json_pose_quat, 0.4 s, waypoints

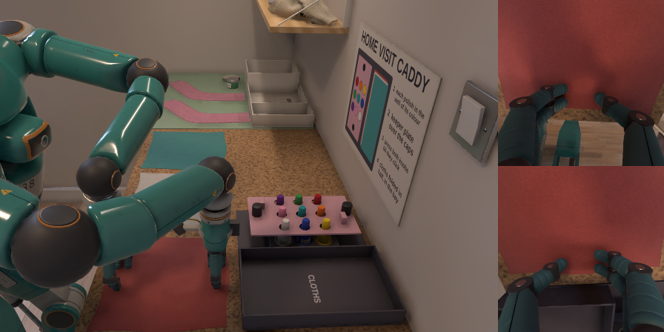R 526 -128 797, 0 0 -100, 0 100 0, 39, tips 0 -29 145, 12 27 146, -12 27 146. L 328 -128 797, 1 0 -100, 1 -100 0, 39, tips 0 29 145, 12 -28 146, -12 -28 146. Base. Camera 545 -717 1411, 6 85 -52, 100 -5 3
{"right": {"position": [0.526, -0.128, 0.797], "rotation": [0.000, -0.001, 1.000, 0.000], "gripper": 0.039, "thumb": [0.000, -0.029, 0.145], "index": [0.012, 0.027, 0.146], "middle": [-0.012, 0.027, 0.146]}, "left": {"position": [0.328, -0.128, 0.797], "rotation": [0.002, -1.000, -0.006, -0.004], "gripper": 0.039, "thumb": [0.000, 0.029, 0.145], "index": [0.012, -0.028, 0.146], "middle": [-0.012, -0.028, 0.146]}, "base": [0.000, 0.000, 0.000]}

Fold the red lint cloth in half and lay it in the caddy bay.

{"right": {"position": [0.526, -0.129, 0.794], "rotation": [-0.001, 0.000, 1.000, -0.002], "gripper": 0.029, "thumb": [0.000, -0.023, 0.146], "index": [0.012, 0.023, 0.147], "middle": [-0.012, 0.022, 0.147]}, "left": {"position": [0.328, -0.128, 0.794], "rotation": [0.000, -1.000, -0.006, -0.003], "gripper": 0.022, "thumb": [0.000, 0.024, 0.146], "index": [0.012, -0.023, 0.147], "middle": [-0.012, -0.023, 0.146]}}
